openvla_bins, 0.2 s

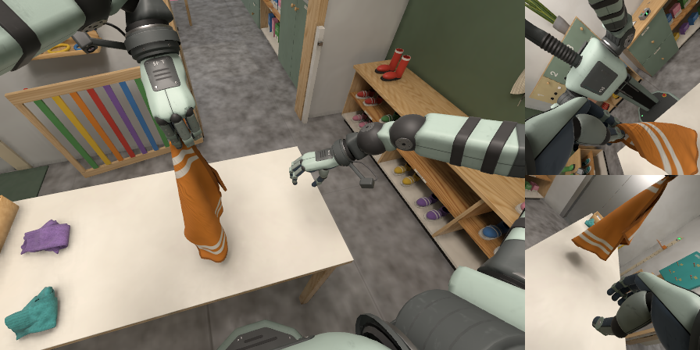R 114 18 630, -18 59 79, -98 -18 -9, 39, tips 13 13 104, 18 65 105, 4 65 105, -10 66 102. L -128 -55 368, 2 57 82, -38 -76 53, 0, tips 12 -35 105, 18 -43 106, 2 -42 106, -11 -38 102. Base. Head -15 52. Camera 693, 0 -61 -79

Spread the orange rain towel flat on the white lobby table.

128 128 128 128 128 128 125 128 128 128 128 128 128 128 128 128 128 128 128 128 130 127 132 135 147 0 128 128 128 128 128 128 128 128 128 128 128 128 128 128 128 128 128
